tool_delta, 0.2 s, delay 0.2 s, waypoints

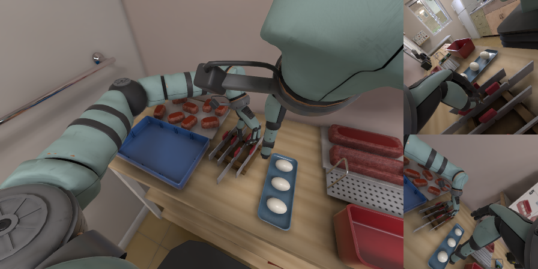R 102 189 177, 0 100 0, 43 0 90, 81, tips 13 -10 103, 18 89 104, 3 90 105. L 119 412 339, -11 98 -14, -78 0 63, 11, tips 13 -27 104, 18 -51 105, 4 -51 105. Base. Head 26 41. Camera 491, -4 74 67, 100 6 0

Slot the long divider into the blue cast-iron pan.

R501500500500500500500 L499501509501501500492t500495500i500503501m500504500 B500500500 E500498
